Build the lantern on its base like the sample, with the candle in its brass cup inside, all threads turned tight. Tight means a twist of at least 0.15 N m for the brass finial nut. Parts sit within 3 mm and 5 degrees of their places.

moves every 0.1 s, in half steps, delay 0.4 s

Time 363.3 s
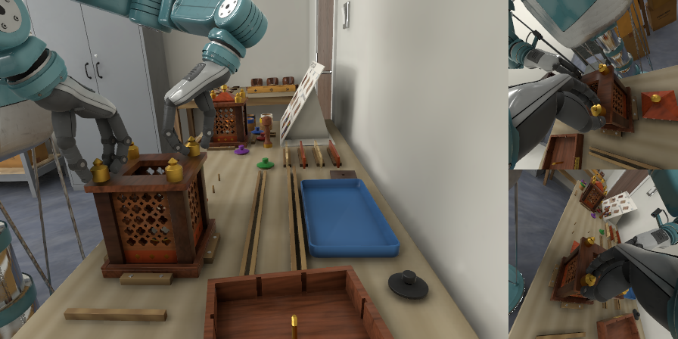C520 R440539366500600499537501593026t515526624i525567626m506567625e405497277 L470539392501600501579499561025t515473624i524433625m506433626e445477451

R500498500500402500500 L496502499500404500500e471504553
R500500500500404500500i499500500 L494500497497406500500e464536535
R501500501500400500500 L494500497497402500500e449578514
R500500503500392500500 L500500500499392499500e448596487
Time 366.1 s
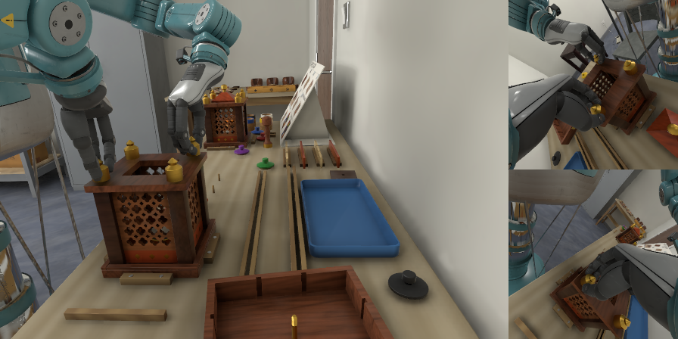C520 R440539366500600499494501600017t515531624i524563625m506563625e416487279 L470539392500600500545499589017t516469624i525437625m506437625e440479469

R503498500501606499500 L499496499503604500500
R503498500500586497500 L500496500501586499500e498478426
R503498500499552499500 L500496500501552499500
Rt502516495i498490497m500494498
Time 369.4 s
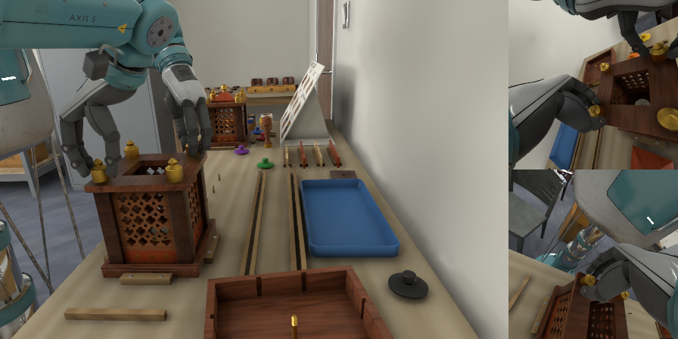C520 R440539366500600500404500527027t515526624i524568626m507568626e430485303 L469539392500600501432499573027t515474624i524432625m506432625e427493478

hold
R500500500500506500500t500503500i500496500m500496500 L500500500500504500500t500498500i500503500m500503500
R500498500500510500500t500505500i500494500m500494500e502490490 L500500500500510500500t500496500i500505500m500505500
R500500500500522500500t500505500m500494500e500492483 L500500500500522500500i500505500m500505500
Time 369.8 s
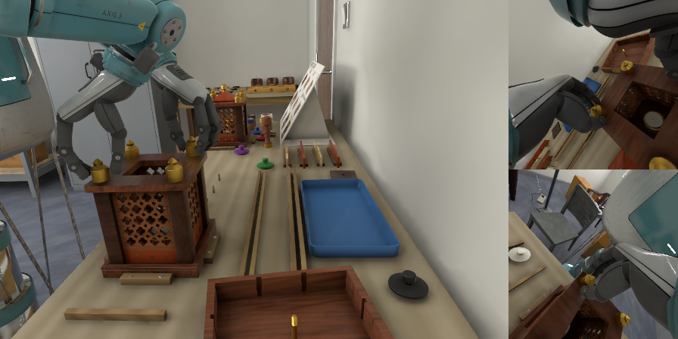C520 R440539366500600500401500489027t515526624i524568626m507568626e434482311 L469539392500600500409500541027t515474624i524432625m506432625e426499472

R501500499500538500500t500505500i500495500m500495500 L500502500500536500500t500496500i500505500m500505500
R501502499500566500500t500503499i499497499m500497498 L500502500501566501500i500502499m500502499
R501502499500592500500t501511497i498494498m499493497 L499502501501594501500t501490497i499505498m500504497
R501502499500602500500t502517494i498491497m499490495 L500500500499602501500t501483495i499508497m500508496e535428524
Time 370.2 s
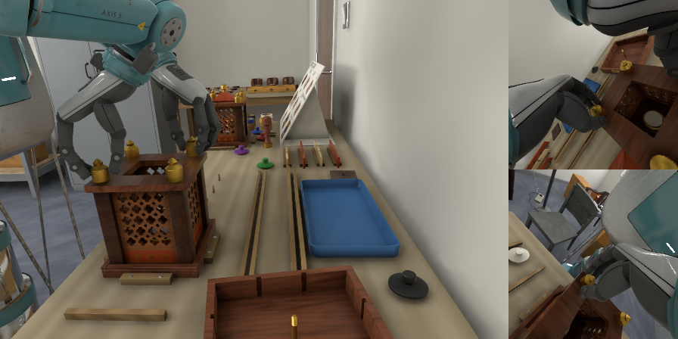C520 R440539366500600500400500492022t515528624i524565626m507565626e434481310 L469539392500600500410500544023t515472624i524434626m506435626e426499473

R501500499501600499500t503518494 L500500500499598501500t501482494i498509497m500509496e549412508
R500500500501596499500i498490497 L501498501499594501500i498509497m500510496e548426486
R500500500503594500500 L504498501499594501500t501482494
R500500500501594501500t502517494e453502434 L503496500499594501500i499510497
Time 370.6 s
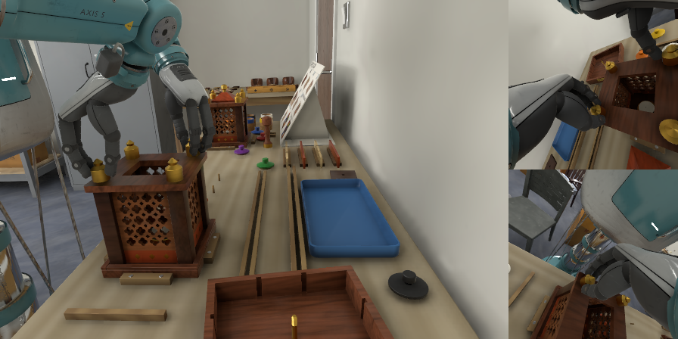C520 R440539366500600499406500535018t515530624i524563626m507564626e431483300 L469539392500600501438499578019t516470624i524437625m506437625e428492478

R500500500500600500500 L501496499499600501500
R499500501500606500500e434536458 L501496499499608501500
R499500501501612501500e418574482 L501496499500614500500
R500500500501616501500 L500496500500618500500
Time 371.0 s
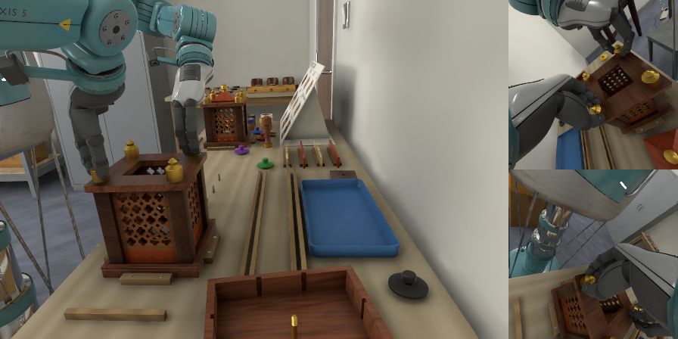C520 R440539366501600500451501587017t515531624i524563626m506563625e421486285 L470539392500600501501499600017t517469624i523437625m506437625e437479476

R501500499500618500500e439578526 L499496499500620500500
R501500499499618499500 L499496499501618501500
R501500499499608499500 L499496499503604500500
R501500499501590499500 L499496499503588500500
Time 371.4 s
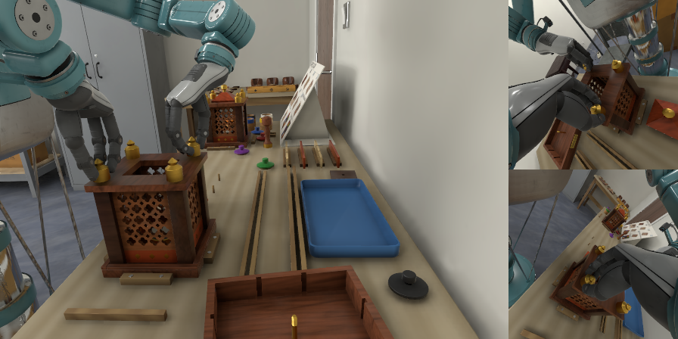C520 R440539366500600500522500597017t515531624i524562626m506563625e408493276 L470539392501600500569499573017t517469624i525437625m507437625e443478459

R501500499501556499500 L500496500503556500500
R501498499499524499500 L500496500501524501500t499484495i498509498m499509497
L500496500t499489497i498506499m499507498
Lt499487496i498508498m500508497
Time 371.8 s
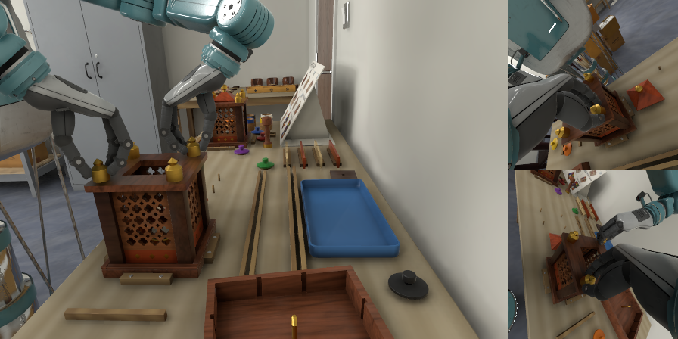C520 R439539366500600500586500551017t515531624i524563626m506563625e398508285 L470539392501600499600500501017t516469624i525437625m507437625e446475435

Lt500489497i499507498
R501498499500498500500t501511497i499494498m500495498 Lt500493498i499504498m500505498
R501498499500494500500t500502500i500499500m500499500 L500496500500496500500t500499500i500501500m499501500
R500498500500486500500t500499500i500501500m500501500 L500496500500486500500t500501500i500499500m499499500e506492511
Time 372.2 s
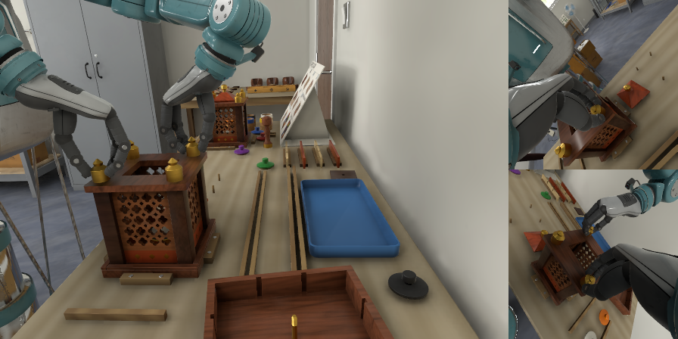C520 R439539366500600500596500527017t515531624i524563626m506563625e396513292 L470539392500600500597500476017t516469624i524437626m506437625e445474429

R500500500500474500500t500499500i500502500m500502500 L501498499500474500500t500501500i500498500m500498500
R500502500500454500500t500499500i500502500m500502500 L501500499500454500500t500502500i500498500m500498500
R501502499499422501500t500498500i500503500m500503500 L500504500500422500500t500503500i500497500m500498500
R500502500499396501500t500497500e538424433 L499502501499396499500t500502500m500498500
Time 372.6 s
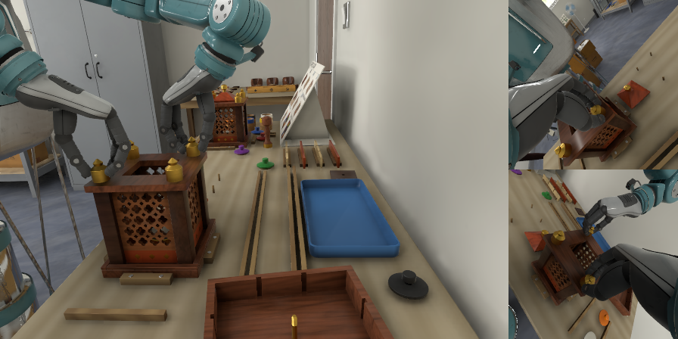C520 R440539366500600500596500529018t515530624i524563626m506563625e396513291 L470539392500600500597500476019t515470624i524437625m506436626e445474429

R500500500501384501500t500498500 L500502503500384500500
R500498500501382501500i500502500m500501500 L500500503500382500500i500498500e479518627
R501498499501382501500 L499502501500382500500t500501500i500499499m500499499
R503498500501386501500m500501500 L499500501499386499500
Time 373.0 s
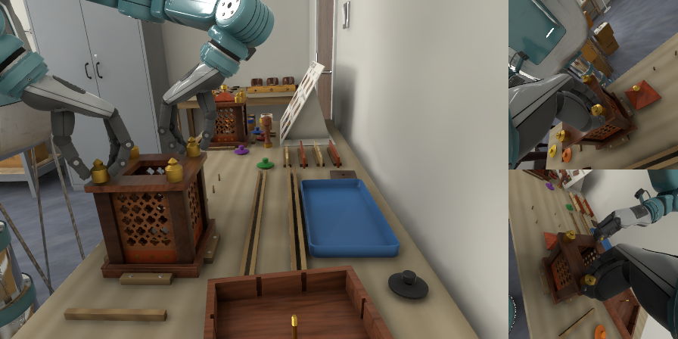C520 R440539366500600499581500559022t515528624i524566626m506565626e398507284 L470539392500600500599500510023t515472624i524434626m506434626e446475437

R501498501501392501500 L499500501497392500500
R500498503501398501500 L499502501497398500500e471492576
R501500501501402501500i500499500 L497502500500404500500e471502556
R501500501501404501500 L496500499500406500500e463536536
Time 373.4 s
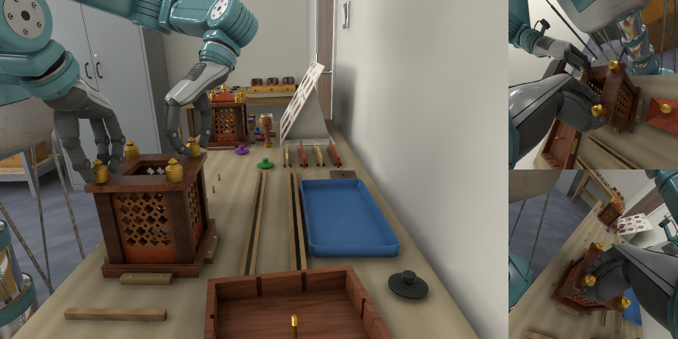C520 R440539365501600499511501599026t515526624i524568626m506567626e410492277 L470539392501600502559498580026t515473624i524432626m506432626e443478462

R500500500500402500500 L494500497497402500500e449578514
R499500501499394499500 L499502499499394499500e445596489
R499500501499394499500 L503500500500392497500
R501500501500406500500 L503498500500402497500
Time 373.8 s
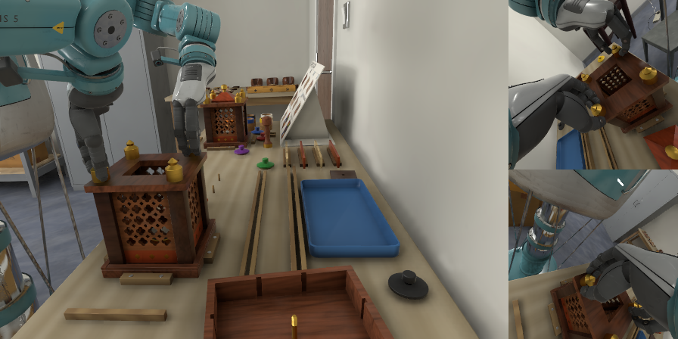C520 R440539366500600500441500581027t515526624i524568626m506568626e421488288 L470539392500600502490498599027t515474624i524432625m506432625e436479478

R501500501500432500500 L503498500499428499500
R500500500499466499500e512486524 L500500500500464500500
L500502500
R500500500500500500500
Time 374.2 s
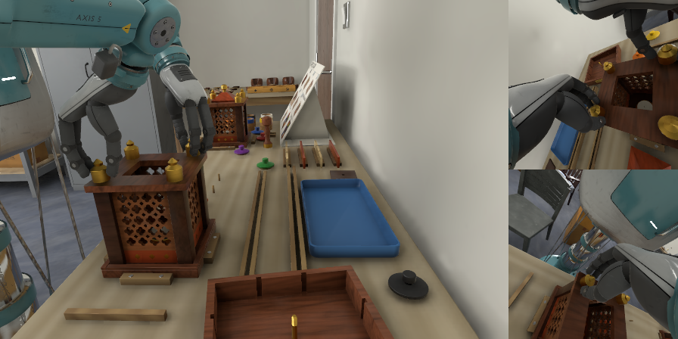C520 R440539366500600500402500520027t515526624i524567626m506568626e431485304 L469539392500600501427499568027t515474624i524432625m506432625e427495477

hold
Rt500502500i500496500m500497500 Lt500498500i499501500m501502500
R500500500500504500500t500505500i500493500m500495500 L500500500500504500500t500496500i499506500m501504500
R500500500500508500500m500495500e501492493 L500498500500508500500t500496500i500508500m500504500
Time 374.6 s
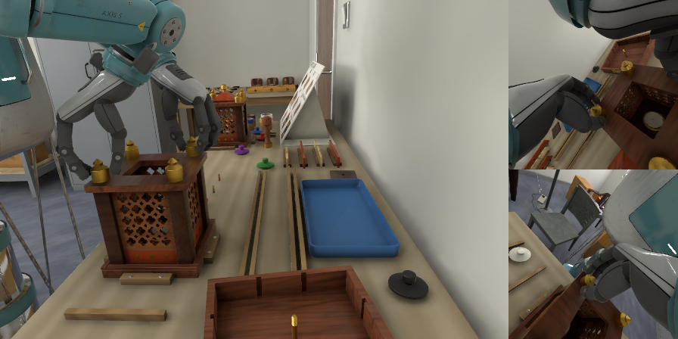C520 R440539366500600500401500489027t515526624i524567626m506568626e434482311 L469539392500600500409500541027t515474624i524432625m506432625e425500472

R501500499500520500500t500505500i500498499m500494500e500492483 L500500500500520500500t500496500i500504500m500505500
R501500499500534500500t500503499i499496499m500498499 L500502500500534500500t500501500i500499500m500505500
R501502499500564500500t501510497i498492498m500495498 L501502501501564501500t500498500i499501500m500501500
R500502500500590500500t502517495i498489497m500492496 L500502503501590501500t500491498i499505499m500503499
